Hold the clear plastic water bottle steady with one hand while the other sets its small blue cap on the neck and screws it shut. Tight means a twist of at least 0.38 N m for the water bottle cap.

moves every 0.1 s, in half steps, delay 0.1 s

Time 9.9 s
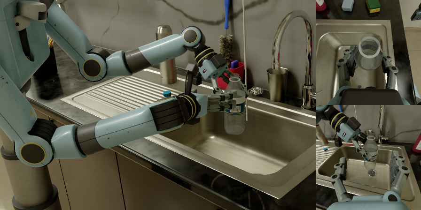C525 R524625516555521581582500443097e413625475 L540641537545571445423500437056e437614577

R509532511 L497500501498500499500
R516558520500500500495 L499500502496500499500
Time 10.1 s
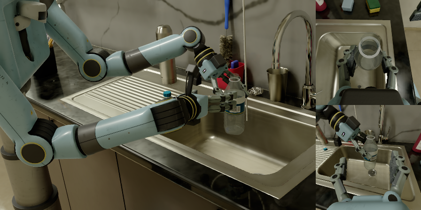C525 R525628517555521581582500443094e414625475 L540641537545570445423500437056e437615577

R525580527 L499500504497500497500
R531590534498500499497 L499500504497500497500
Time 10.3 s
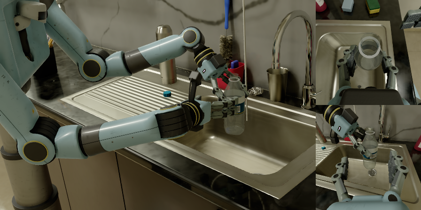C525 R527636520555520581583500444091e416624477 L540641537546569444423500437056e437615578

R537586542 L497498501497500497500
R537570546
